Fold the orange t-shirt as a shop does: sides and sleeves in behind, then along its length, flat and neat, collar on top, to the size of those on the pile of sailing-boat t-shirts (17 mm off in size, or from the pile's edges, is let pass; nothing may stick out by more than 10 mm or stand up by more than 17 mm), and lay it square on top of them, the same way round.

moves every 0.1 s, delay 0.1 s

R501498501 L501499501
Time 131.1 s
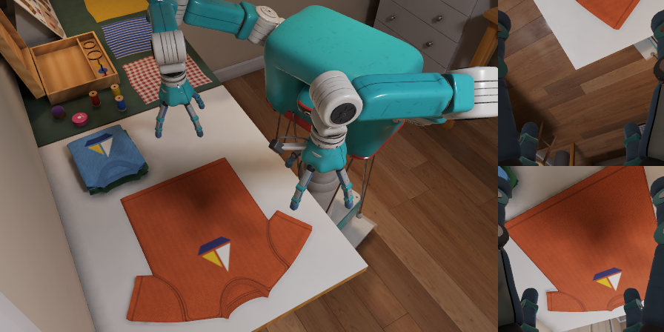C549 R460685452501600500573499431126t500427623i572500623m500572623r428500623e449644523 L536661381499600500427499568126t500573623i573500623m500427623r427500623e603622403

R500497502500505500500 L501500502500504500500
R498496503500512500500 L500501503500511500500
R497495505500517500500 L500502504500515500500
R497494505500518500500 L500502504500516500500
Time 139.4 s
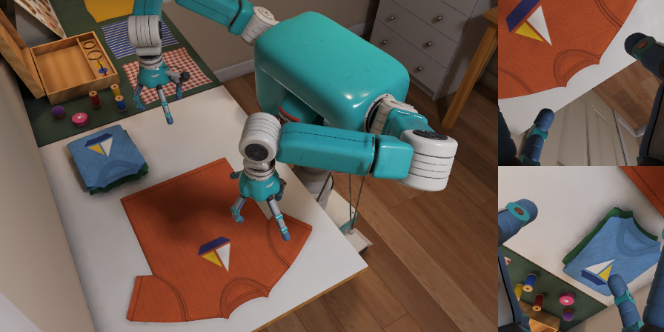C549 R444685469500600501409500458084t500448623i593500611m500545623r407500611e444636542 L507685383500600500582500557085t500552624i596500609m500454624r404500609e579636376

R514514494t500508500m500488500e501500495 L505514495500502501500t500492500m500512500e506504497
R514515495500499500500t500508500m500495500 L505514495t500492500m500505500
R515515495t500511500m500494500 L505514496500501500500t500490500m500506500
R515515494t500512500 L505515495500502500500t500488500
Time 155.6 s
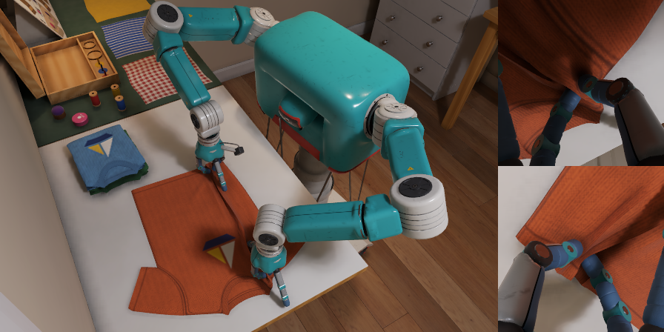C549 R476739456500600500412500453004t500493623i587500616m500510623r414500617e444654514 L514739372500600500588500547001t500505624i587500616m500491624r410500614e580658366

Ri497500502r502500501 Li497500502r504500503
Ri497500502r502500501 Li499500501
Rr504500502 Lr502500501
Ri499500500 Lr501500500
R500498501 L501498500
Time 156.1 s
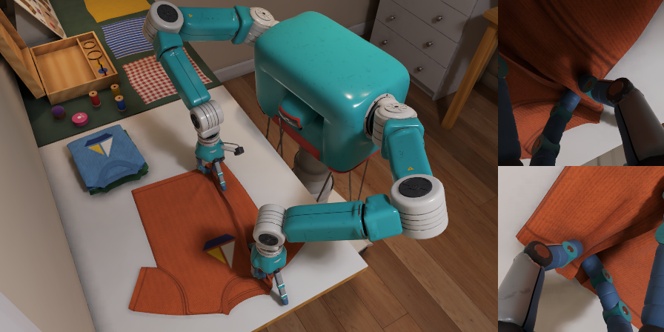C549 R476739456500600500412500453004t500493623i582500620m500510623r418500619e444654514 L514739372500600500588500547001t500505624i585500618m500491624r416500618e580658366

R499494501r503500501 L501494500r502500501e500496501
R499490501i497500501r503500501 L501490500r505500502e500493502
R499488500i496500502r503500501 L500488500r505500503
R497487499i495500502r502500501 L499487499r504500502
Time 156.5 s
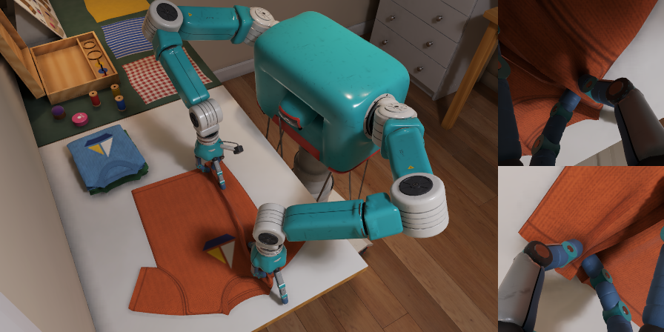C549 R475737456500600500412500453004t500493623i581500619m500510623r422500621e444653515 L514737372500600500588500547001t500505624i584500618m500491624r418500619e580656366

R494485497i496500502 L497485497r504500502
R493483497 L495483497r503500501
R493483497 L495483497
R493484497 L495483498r502500501
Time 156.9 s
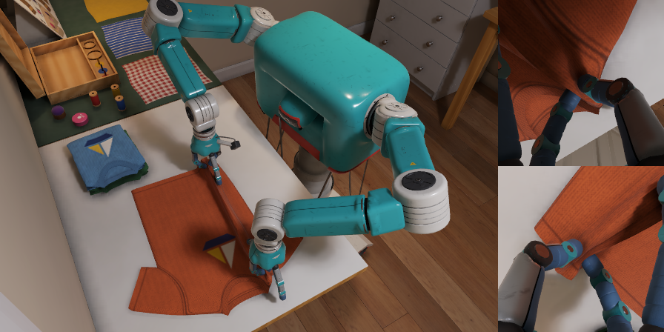C549 R473731455500600500412500453004t500493623i576500622m500510623r424500622e444651517 L513731371500600500588500547001t500505624i584500618m500491624r423500621e581654367

R493484497 L496484497
R495488497 L497488498
R498494499 L499494500
hold
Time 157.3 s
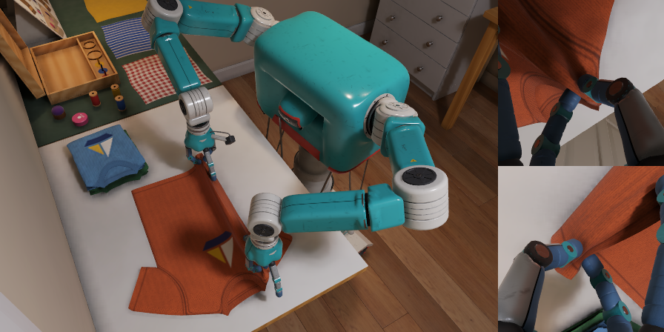C549 R470725454500600500412500453004t500493623i575500622m500510623r424500622e444649518 L511725370500600500588500547001t500505624i584500618m500491624r425500622e580652367

hold
hold
hold
hold
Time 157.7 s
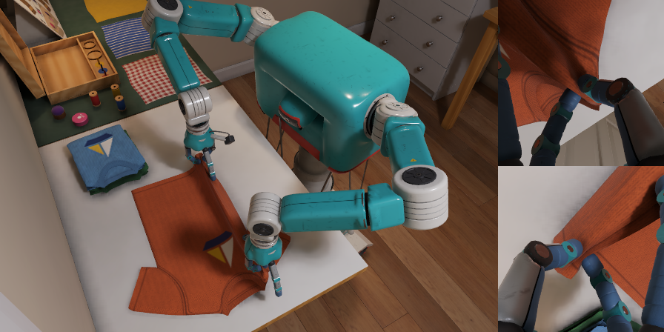C549 R470725453500600500412500453004t500493623i575500622m500510623r424500622e444649518 L510725370500600500588500547001t500505624i584500618m500491624r425500622e580652367

R495490498499500501500 L496490498499500501500
R489481495499500503500 L491481495498500502500
R487477493498500503500e504488504 L489476494498500503500
R486477493498501503500 L489477494499500503500
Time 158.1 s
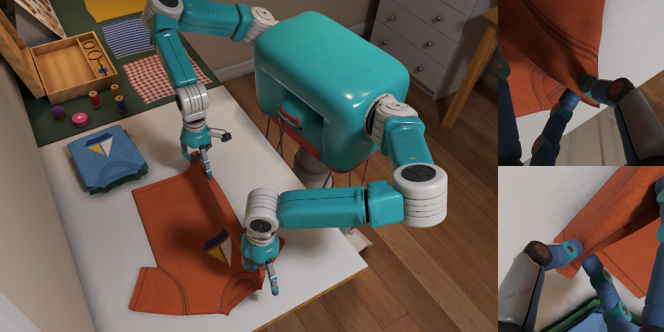C549 R467720452498600499412498453004t500493623i575500622m500510623r424500622e445647519 L508720368498600498588503547001t500505624i584500618m500491624r425500622e579651368

R486477494499500503500 L489477494499500503500
R487477494499500503500 L489477494498500503500
R487477493498500503500 L489478494498500503500e495491505
R487477493498500503500 L489477494498500503500
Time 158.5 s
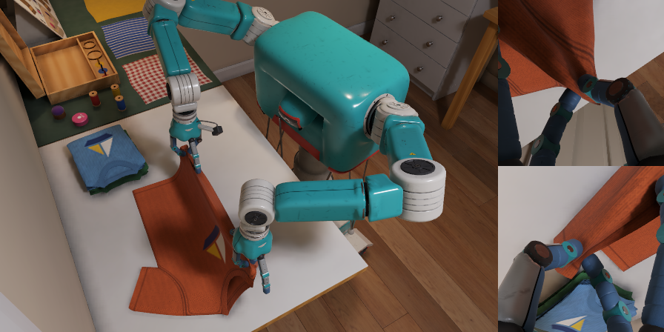C549 R460711449494600497412493453004t500493623i575500622m500510623r424500622e446643520 L502711365493600496588507547001t500505624i584500618m500491624r425500622e578649369

R486477494498500503500 L489477495498500503500
R487477494498500503500 L490478495498500503500
R487478493499500504500 L490478494498500503500
R487478493499500504500 L489477494499500503500
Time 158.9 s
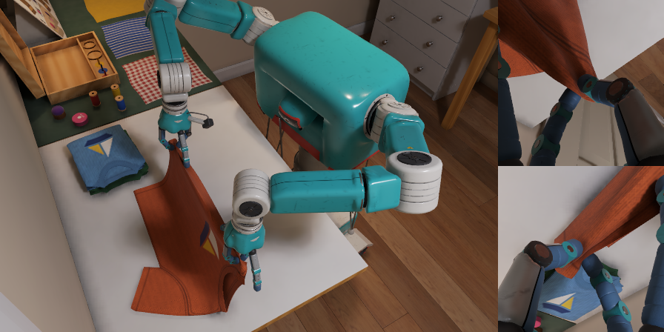C549 R454701445489599494412488453004t500493623i575500622m500510623r424500622e447641521 L497702362489599494588513547001t500505623i584500618m500491624r425500622e575646371

R487478493498500503500 L489477494499500503500
R487479494498500503500e505492499 L490479495498500503500
R493486497 L494486497
hold
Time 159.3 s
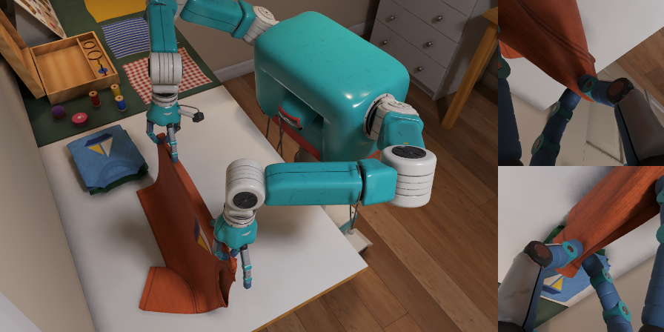C549 R448693442485599492413483454004t500493623i575500622m500510623r424500622e449638520 L492693360485599492587517546001t500505623i584500618m500491624r425500622e572644373

hold
R500499501
hold
hold
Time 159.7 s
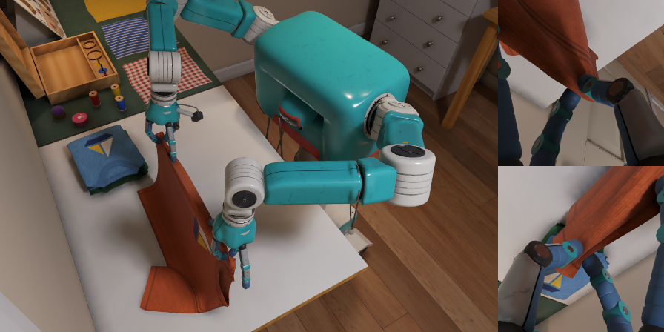C549 R448693442485599492413483453004t500493623i575500622m500510623r424500622e450637519 L492693360485599492587517546001t500505623i584500618m500491624r425500622e572643373

hold
hold
hold
hold
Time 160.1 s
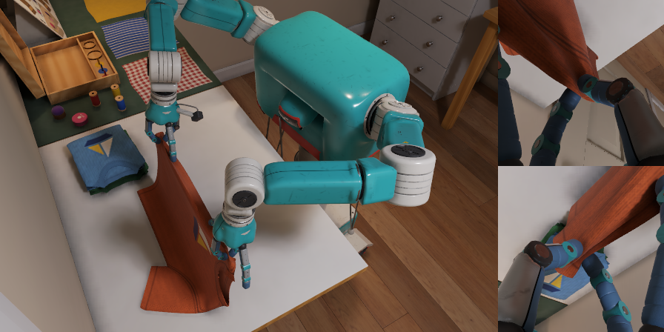C549 R448693442485599492413483453004t500493623i575500622m500510623r424500622e450637520 L492693360485599492587517546001t500505623i584500618m500491624r425500622e572643373

hold
hold
hold
hold
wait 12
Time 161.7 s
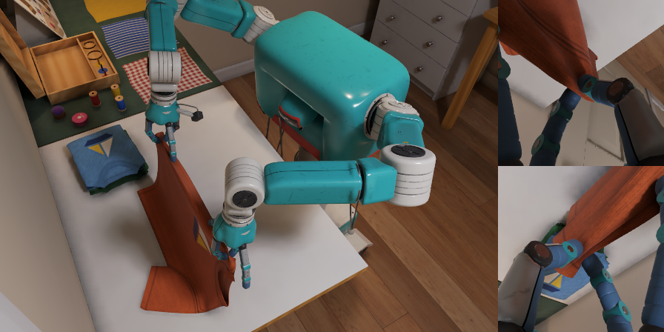C549 R448693442485599492413483453004t500493623i575500622m500510623r424500622e450637520 L492693360485599492587517546001t500505623i584500618m500491624r425500622e572643373

hold
hold
hold
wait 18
R497504498499500502500 L497504499499500502500
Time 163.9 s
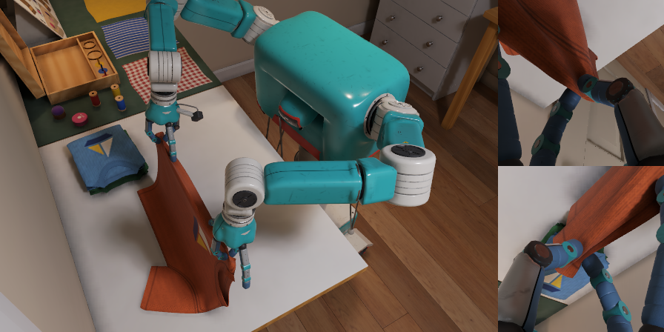C549 R448693442485599492413483453004t500493623i575500622m500510623r424500622e450637520 L492693360485599492587517546001t500505623i584500618m500491624r425500622e572643373

R492510496498500503500 L492510496498500504500
R491512495498500504500 L491513495498500504500
R492512496498500504500 L493512496498500504500
R502511501498500503500 L502510502498500503500
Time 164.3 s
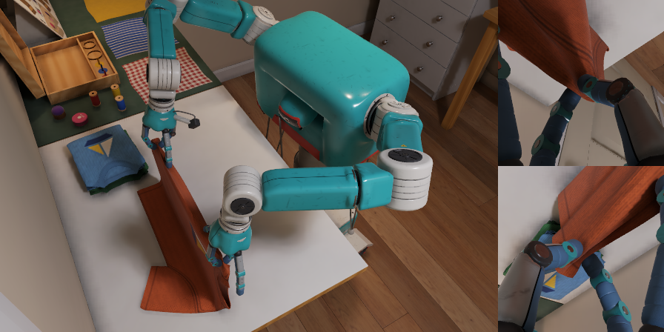C549 R444697440480598490414478454004t500493623i575500622m500510623r424500622e449639519 L489697358480597489586523546001t500505623i584500618m500491624r425500622e571645372

R511511507 L511511506499500502500
R516510509499500501500 L516511508
R516511509499500501500 L517511509500500501500
R515514508 L515513508499500501500
